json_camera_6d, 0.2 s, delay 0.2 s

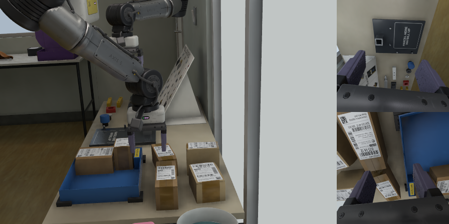R -53 90 1022, 5 96 29, -100 5 0, 71. L -146 -148 1290, 5 96 26, -99 1 13, 94. Base. Camera 496, -5 -96 -29
{"right": {"position": [-0.053, 0.090, 1.022], "rotation": [0.016, 0.291, -0.956, -0.999, 0.050, -0.002], "gripper": 0.071}, "left": {"position": [-0.146, -0.148, 1.290], "rotation": [-0.122, 0.262, -0.957, -0.991, 0.014, 0.130], "gripper": 0.094}, "base": [0.000, 0.000, 0.000]}

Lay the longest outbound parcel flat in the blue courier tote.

{"right": {"position": [-0.012, 0.106, 0.961], "rotation": [0.008, 0.293, -0.956, -0.999, 0.048, 0.007], "gripper": 0.071}, "left": {"position": [-0.146, -0.148, 1.291], "rotation": [-0.122, 0.263, -0.957, -0.991, 0.014, 0.130], "gripper": 0.094}, "base": [0.000, 0.000, 0.000]}
